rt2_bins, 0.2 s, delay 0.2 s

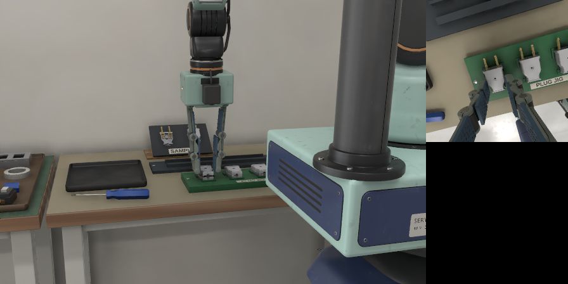R 409 172 902, 3 -1 -100, -2 -100 1, 29. Base. Camera -486 393 1179, 94 -24 -25, -25 -97 1

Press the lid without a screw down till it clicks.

0 128 128 127 128 128 128 216 128 128 128
